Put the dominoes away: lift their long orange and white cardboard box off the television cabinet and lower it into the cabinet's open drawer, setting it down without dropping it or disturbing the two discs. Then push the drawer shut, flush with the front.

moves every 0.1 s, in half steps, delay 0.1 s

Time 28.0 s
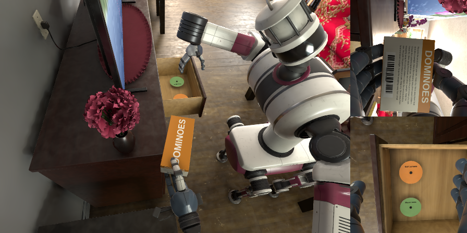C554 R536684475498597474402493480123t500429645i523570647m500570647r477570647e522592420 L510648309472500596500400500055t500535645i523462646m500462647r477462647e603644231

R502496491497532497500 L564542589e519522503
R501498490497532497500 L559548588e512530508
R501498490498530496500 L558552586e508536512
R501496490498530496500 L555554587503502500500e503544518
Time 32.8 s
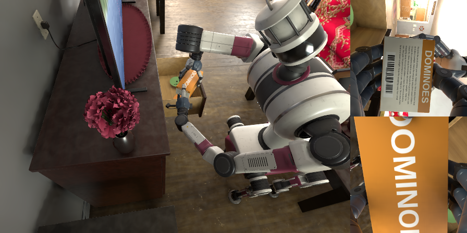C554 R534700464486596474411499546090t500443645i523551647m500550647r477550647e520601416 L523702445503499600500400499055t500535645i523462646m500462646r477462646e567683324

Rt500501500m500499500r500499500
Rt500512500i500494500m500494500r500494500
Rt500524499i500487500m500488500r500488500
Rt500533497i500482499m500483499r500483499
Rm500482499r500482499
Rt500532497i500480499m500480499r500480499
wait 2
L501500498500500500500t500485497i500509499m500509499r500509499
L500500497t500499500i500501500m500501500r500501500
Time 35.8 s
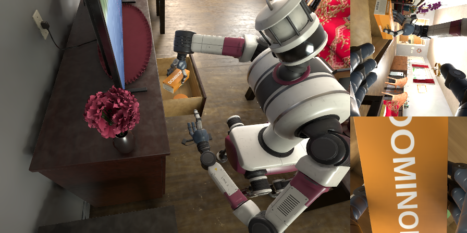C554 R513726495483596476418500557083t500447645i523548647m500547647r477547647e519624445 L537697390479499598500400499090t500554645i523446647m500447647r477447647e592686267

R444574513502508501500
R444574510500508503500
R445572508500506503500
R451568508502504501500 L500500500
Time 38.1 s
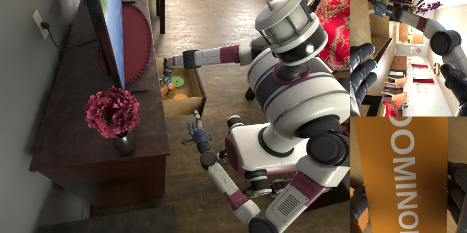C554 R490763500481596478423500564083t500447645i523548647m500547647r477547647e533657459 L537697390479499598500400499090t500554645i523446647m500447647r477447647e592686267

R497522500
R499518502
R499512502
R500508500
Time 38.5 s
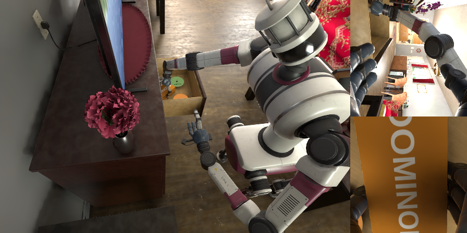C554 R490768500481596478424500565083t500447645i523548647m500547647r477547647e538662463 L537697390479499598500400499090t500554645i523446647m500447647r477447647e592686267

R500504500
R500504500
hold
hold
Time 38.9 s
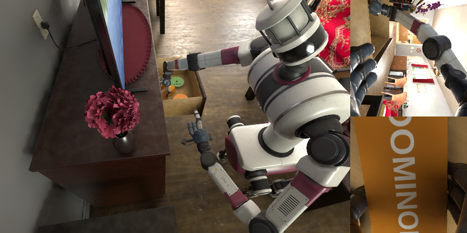C554 R490769500480596478424499565083t500447645i523547647m500547647r477547647e539663464 L537696390479499598500400499090t500554645i523446647m500447647r477447647e592686267

R500502500t500517500i500491500m500491500r500491500
R500500500t500499500i500500501m500500501r500500501
Rt500499500i500501500m500501500r500501500
R502498501t500498500i500503500m500503500r500503500
R503490503t500498500i500503500m500503500r500503500
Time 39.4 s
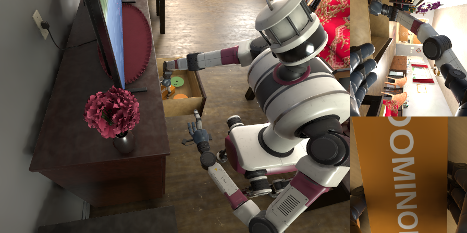C554 R490769500480596478424499565088t500444644i523549647m500549647r477549647e539663463 L537697390479499598500400499090t500554645i523446647m500447647r477447647e592686267

R506480505t500494500i500508500m500508500r500508500
R509466508500498500500t500488500i500514500m500514500r500514500
R512456510500498503500t500490500
R518444516500496503500t500495500i500507499
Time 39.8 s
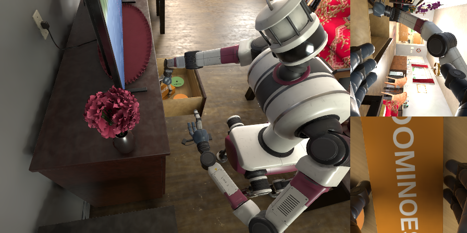C554 R491764501480596478423499564106t500436645i523560647m500560647r477559647e535659461 L537696390479499598500400499090t500554645i523446647m500447647r477447647e592686267

R524432521502496504500
R530422526502494507500t500501500
R538416530501492508500
R547412535501490511500
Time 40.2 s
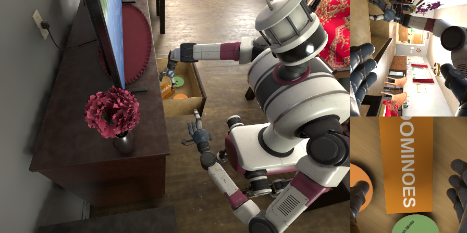C554 R497749506476595479421494562112t500434645i523564646m500564647r477564647e528646458 L537697390479499598500400499090t500554645i523446647m500447647r477447647e593686267

R554412536501488514500
R558414537503486515500
R562418538503486515500e502450528
R568422537501484517500e508458533
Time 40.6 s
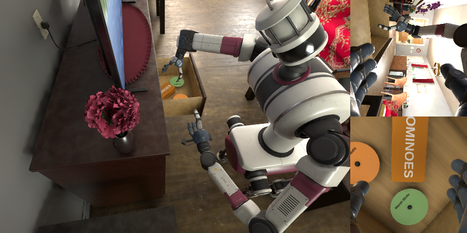C554 R508730514467592478418484554112t500434644i523564646m500564647r477564647e525631462 L537696390479499598500400499090t500554645i523446647m500447647r477447647e593686267

R574428537502484520500
R584436535502484520500
R592446531502482520500
R599460529502482520500
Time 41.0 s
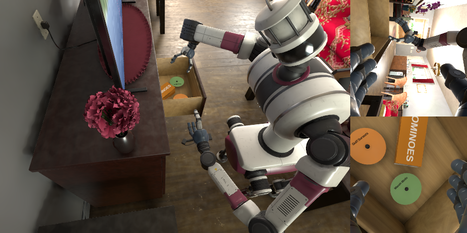C554 R524715521457587476415470544112t500434644i523564646m500564647r477564647e528623470 L537696390479499598500400499090t500554645i523446647m500447647r477447647e592686267

R603476525503482521500
R608492519503482518500
R609508514504482517500
R604526510503482515500
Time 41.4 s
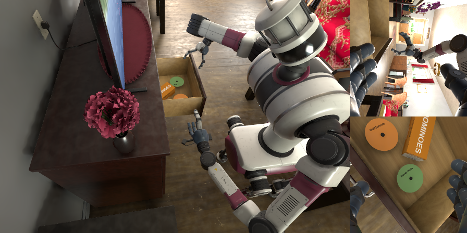C554 R546711526448581472415457532112t500434644i523564646m500564647r477564647e537623483 L537696390479499598500400499090t500554645i523446647m500447647r477447647e592686267

R600542506503482515500
R595556503502484513500
R588564499502484510500
R575570498505486507500
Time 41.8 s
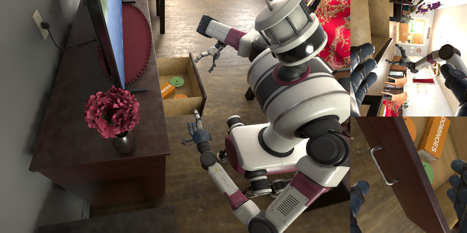C554 R567721527443575467418447520112t500434644i523564646m500564647r477564647e552631497 L537696390479499598500400499090t500554645i523446647m500447647r477447647e592686267

R561574497503488505500
R544570495505488504500
R525564495503490503500
R505554494
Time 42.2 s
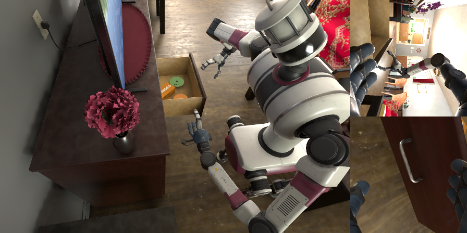C554 R578736526443573463419442511112t500434644i523564646m500564647r477564647e568639505 L537696390479499598500400499090t500554645i523446647m500447647r477447647e592686267

R491544495501498498500
R490526497
hold
hold
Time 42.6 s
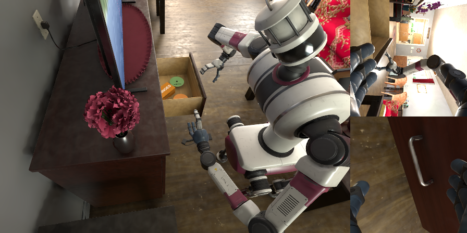C554 R578743525443573462419442510112t500434644i523564646m500564647r477564647e572645505 L537697390479499598500400499090t500554645i523446647m500447647r477447647e592686267

hold
hold
hold
R498502499
hold
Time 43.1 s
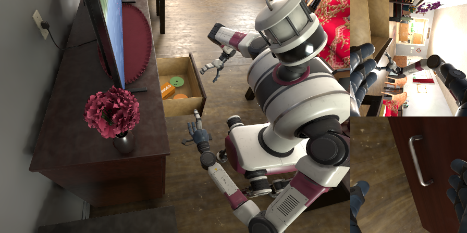C554 R578743525444574463419443510112t500434644i523564646m500564647r477564647e571645505 L537696390479499598500400499090t500554645i523446647m500447647r477447647e592686267

hold
hold
R486500498
R469498497
R457496495502500501500
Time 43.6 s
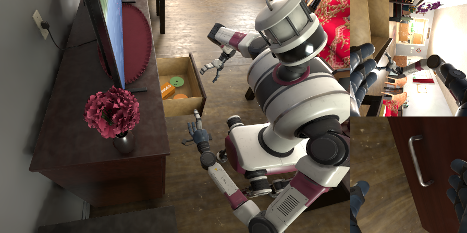C554 R576743525444574463419442510112t500434644i523564646m500564647r477564647e571645504 L537696390479499598500400499090t500554645i523446647m500447647r477447647e592686267

R451496492
R444498492
R430500490499500502500e468484488
R417502487r500503499e462482483
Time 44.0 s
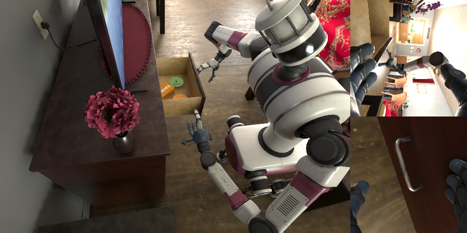C554 R567743524443574463419442509109t500434644i523562647m500561648r477561648e565642503 L537696390479499598500400499090t500554645i523446647m500447647r477447647e592686267

R412502485i500503500m500504499r500504499
R407502483i500504500m500505498r500505498
R402502485
R400502485m500506498r500505498
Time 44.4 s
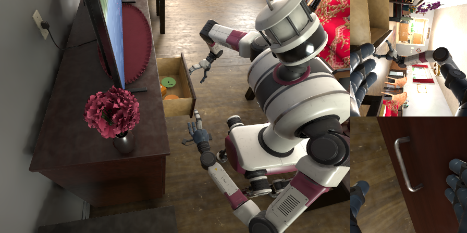C554 R550743521443573463419442510109t500434645i523562647m500561647r477561647e557639499 L537696390479499598500400499090t500554645i523446647m500447647r477447647e592686267

R401502484i500505499
R399500482i500505499m500505499r500505499
R399500482i500505499m500505499
R398500484i500506499m500505499
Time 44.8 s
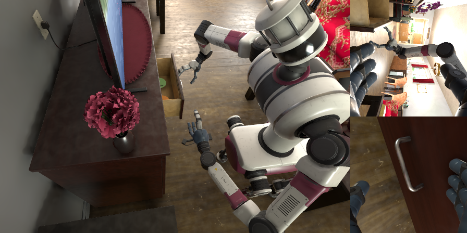C554 R531743518443573463419442510111t500434645i523562647m500563646r477563646e549637493 L537696390479499598500400499090t500554645i523446647m500447647r477447647e592686267

R401500484m500505499
R405500485m500505499r500505499
R410500486i500506498
R418500488
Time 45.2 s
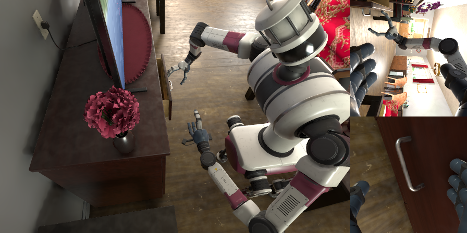C554 R511743515443573463419442509112t500434645i523563647m500564646r477564646e543638487 L537696390479499598500400499090t500554645i523446647m500447647r477447647e592686267

R427500487r500504500
R435500489
R441500489
R451500490
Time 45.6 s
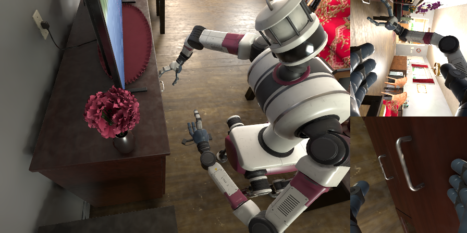C554 R496743512443573463419442509113t500434644i523565646m500565646r477564647e540640483 L537696390479499598500400499090t500554645i523446647m500447647r477447647e592686267

R460500492r500503499
R467500493
R474500493m500503500
R481500494i500504499
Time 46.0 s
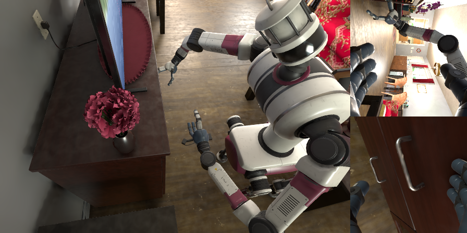C554 R489743511443573463419442509113t500434644i523564646m500564646r477564647e539642481 L537696390479499598500400499090t500554645i523446647m500447647r477447647e592686267

hold
Rm500506499
Ri500507498r500507498
Ri500508498m500508498r500508498
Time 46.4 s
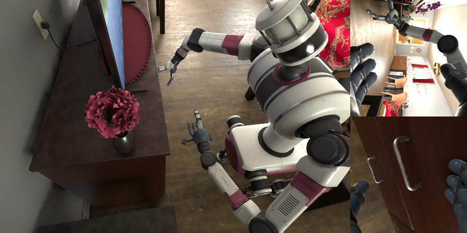C554 R488742511442573463420441510110t500434645i523562647m500561647r477561647e539642481 L537696390479499598500400499090t500554645i523446647m500447647r477447647e592686267

R498502496
R518502500i500509498m500509498r500509497e502490507
R546498508e507480516
R577494518i500502500m500502500r500502500
R585490523i500496501m500496501r500497501
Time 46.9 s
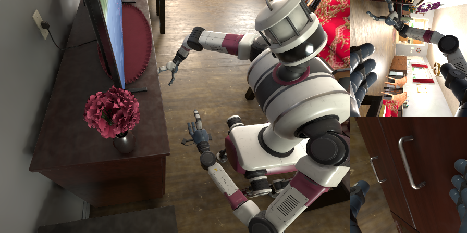C554 R493742512442573463420441510117t500434645i523569645m500569646r477569645e540640483 L537696390479499598500400499090t500554645i523446647m500447647r477447647e592686267

R586486529i500495501m500495501r500495501
R577482529i500495501r500496501
R560482528
R538488520m500499500
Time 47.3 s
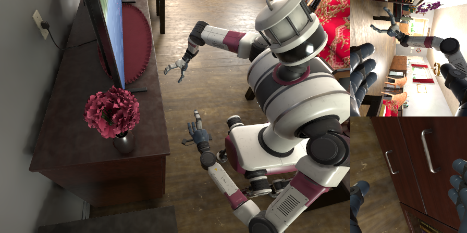C554 R510739518443573463419442509113t500434644i523565646m500565646r477565646e543635489 L537697390479499598500400499090t500554645i523446647m500447647r477447647e592686267

R518494510
hold
hold
hold
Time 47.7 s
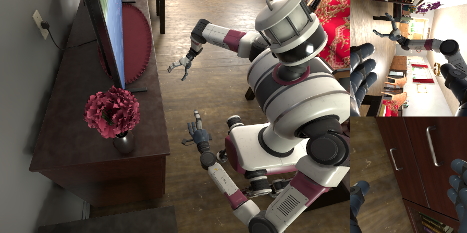C554 R515738520443573463419442509112t500434645i523564646m500564646r477565646e545634491 L537696390479499598500400499090t500554645i523446647m500447647r477447647e592686267

hold
hold
hold
hold
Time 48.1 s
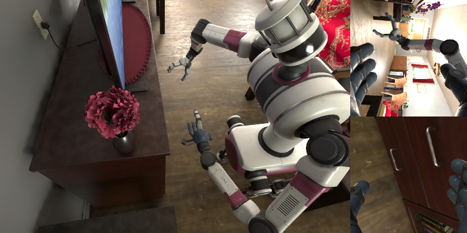C554 R515738520443573463419442509112t500434645i523564646m500564646r477565646e545634491 L537696390479499598500400499090t500554645i523446647m500447647r477447647e592686267

hold
hold
hold
hold
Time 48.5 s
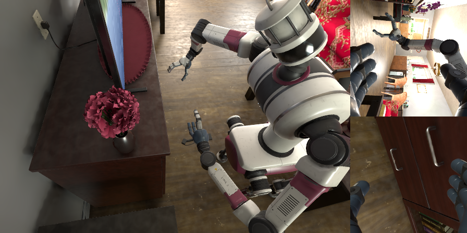C554 R515738520443573463419442509112t500434645i523564646m500564646r477565646e545634491 L537696390479499598500400499090t500554645i523446647m500447647r477447647e592686267

done
